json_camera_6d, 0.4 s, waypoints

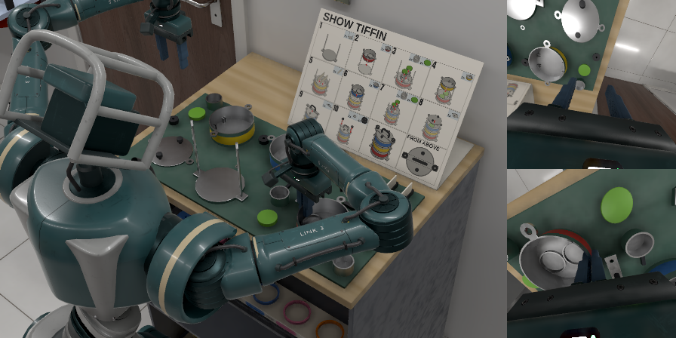R 114 87 1579, 6 73 68, -66 -48 58, 4. L -192 -266 1747, 6 73 68, -78 -40 49, 55. Base. Camera 1177, -6 -73 -68
{"right": {"position": [0.114, 0.087, 1.579], "rotation": [-0.749, 0.480, -0.456, -0.660, -0.483, 0.576], "gripper": 0.004}, "left": {"position": [-0.192, -0.266, 1.747], "rotation": [-0.629, 0.555, -0.544, -0.775, -0.396, 0.492], "gripper": 0.055}, "base": [0.000, 0.000, 0.000]}

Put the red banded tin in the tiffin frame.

{"right": {"position": [0.113, 0.084, 1.577], "rotation": [-0.749, 0.480, -0.457, -0.660, -0.482, 0.575], "gripper": 0.000}, "left": {"position": [-0.192, -0.266, 1.747], "rotation": [-0.629, 0.554, -0.545, -0.775, -0.395, 0.492], "gripper": 0.055}, "base": [0.000, 0.000, 0.000]}
